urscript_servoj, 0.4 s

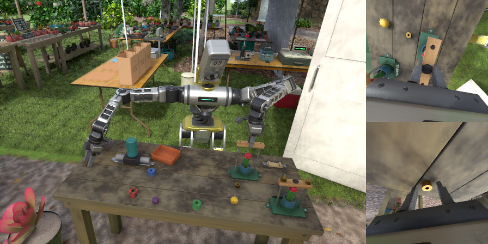R joints 89 83 -102 75 -106 60 -130, 435 -645 821, 26 -33 -91, 78 63 0, 48. L joints -48 143 56 95 122 -83 130, 455 196 999, 0 0 -100, -99 10 0, 24. Torso joints 323. Base. Camera 1429 -132 1641, -88 -1 -48, -3 100 3
servoj([1.5534, 1.4537, -1.7772, 1.3153, -1.8586, 1.0515, -2.2677]) # right
rq_move(144) # right
servoj([-0.8398, 2.4928, 0.9766, 1.6523, 2.1279, -1.4425, 2.2629]) # left
rq_move(198) # left
set_torso([0.323])
set_base([0.000, 0.000, 0.0000])

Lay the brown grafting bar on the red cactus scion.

servoj([1.5466, 1.4505, -1.7797, 1.3091, -1.8559, 1.0402, -2.2681]) # right
servoj([-0.8803, 2.4868, 0.9424, 1.6958, 2.0888, -1.3653, 2.2839]) # left
rq_move(254) # left
set_base([0.000, 0.000, -0.0006])
